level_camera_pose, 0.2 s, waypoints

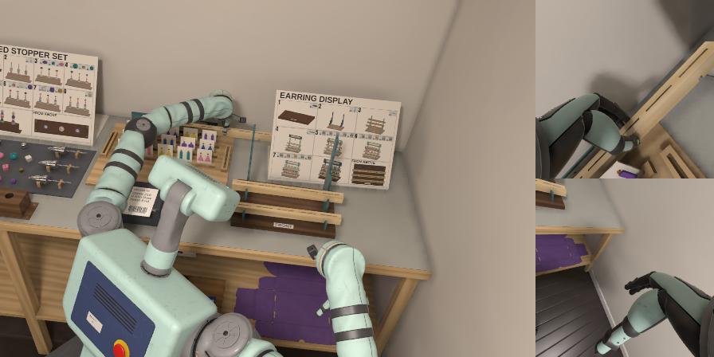R 257 894 614, -25 96 -9, 91 26 32, 81, tips 13 -10 103, 18 89 104, 3 90 105. L -34 1022 1432, 1 100 5, -6 5 -100, 18, tips 13 -24 104, 17 -54 105, 3 -54 105. Base. Camera 1089, 7 65 76, 99 -11 0
R564724404475596491591526532081t500500500i500500500m500500500 L491756608501600505494505400018t500500500i500500500m500500500 B500500500

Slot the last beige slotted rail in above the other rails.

R564723404475596491591526533081 L491752608501600505496505400003t501490497i500505499m500503499
